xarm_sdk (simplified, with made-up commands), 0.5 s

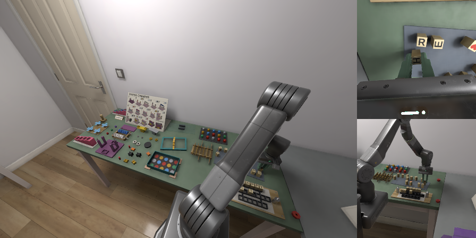R 479 -323 51, 0 0 -100, -8 100 0, 17. Base. Camera -86 27 751, 75 27 -60, 34 -94 0
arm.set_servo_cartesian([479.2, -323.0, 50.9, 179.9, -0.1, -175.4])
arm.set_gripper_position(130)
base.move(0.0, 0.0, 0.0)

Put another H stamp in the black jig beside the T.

arm.set_servo_cartesian([438.2, -310.3, 112.2, 179.9, 0.0, -159.2])
arm.set_gripper_position(0)
base.move(-0.1, 0.1, 0.0)
